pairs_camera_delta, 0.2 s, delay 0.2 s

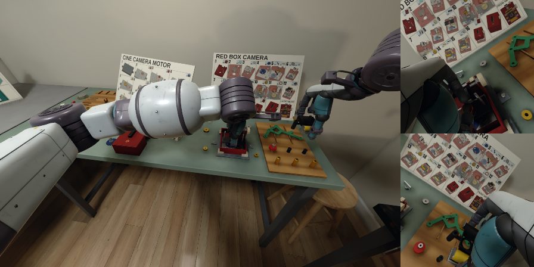R 349 -34 492, 1 77 64, 15 -63 76, 56, tips 22 6 154, 22 110 155, 9 55 79. L 127 16 580, 2 75 66, -15 66 -74, 9, tips 24 -35 133, 27 -75 135, 9 -54 88. Base. Head 9 39. Camera 421, 0 -78 -63

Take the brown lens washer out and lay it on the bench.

R: position x=+0 y=+0 z=+0 grip=-15 thumb thumb_x=+0 thumb_y=+13 thumb_z=+0 index index_x=+1 index_y=-13 index_z=+1 middle middle_x=+0 middle_y=+0 middle_z=+1 | L: position x=+0 y=-4 z=-4 grip=-2 thumb thumb_x=+0 thumb_y=-1 thumb_z=+0 index index_x=+0 index_y=+2 index_z=+0 middle middle_x=+0 middle_y=-1 middle_z=-4 | base forward=+0 left=+0 turn_left=+0.0 | head pan=-0.1 tilt=+0.0
